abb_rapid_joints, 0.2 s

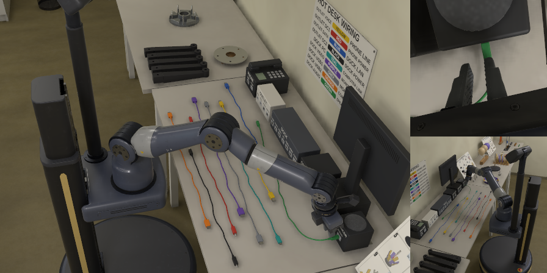R joints 40 67 32 12 69 -48, 622 -418 56, 28 2 -96, 8 -100 1, 18. Torso joints 383. Base. Camera -40 -1261 1280, 21 73 -65, 97 -26 2
MoveAbsJ [40.2,67.4,32.0,12.1,68.8,-48.0], vmax, fine, tool0;
g_MoveTo 18.0;
Set_torso [383.4];
Set_base [0.0,0.0,0.0];

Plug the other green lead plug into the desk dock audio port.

MoveAbsJ [37.6,59.7,44.8,12.3,64.9,-54.1], vmax, fine, tool0;
Set_base [0.1,0.0,0.0];
